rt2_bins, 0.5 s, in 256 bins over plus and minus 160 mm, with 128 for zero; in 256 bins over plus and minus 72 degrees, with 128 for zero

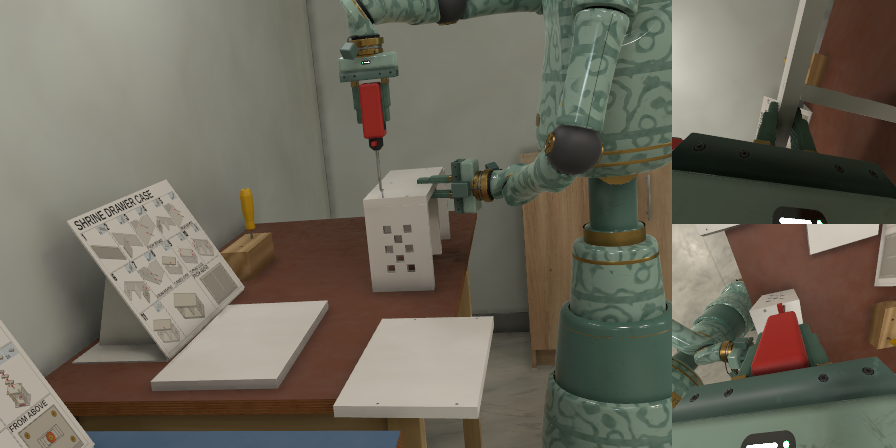R 474 128 1168, 0 0 -100, 100 -7 0, 42. L 394 -11 992, 95 -31 1, 0 -2 -100, 17. Base. Camera 301 1728 1297, 16 -96 -21, -98 -14 -11

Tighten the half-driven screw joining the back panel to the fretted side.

0 128 127 120 128 128 128 181 128 128 128 128 128 128 255 128 128 128
